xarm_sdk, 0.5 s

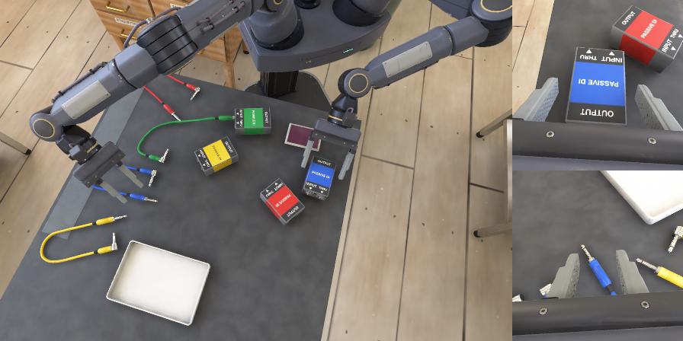R 417 -681 52, 69 38 -62, 48 -88 0, 42. L 527 -198 47, 62 -51 -60, -64 -77 0, 90. Camera 726 -466 766, -33 13 -93, 35 94 1
right.set_servo_cartesian([416.8, -681.2, 52.0, -179.7, -51.9, 28.4])
right.set_gripper_position(324)
left.set_servo_cartesian([527.1, -197.7, 47.3, -180.0, -53.0, -39.6])
left.set_gripper_position(695)

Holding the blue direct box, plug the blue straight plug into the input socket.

right.set_servo_cartesian([419.4, -680.2, 18.7, -180.1, -51.5, 28.8])
left.set_servo_cartesian([529.8, -200.5, 22.8, -180.0, -53.0, -39.7])
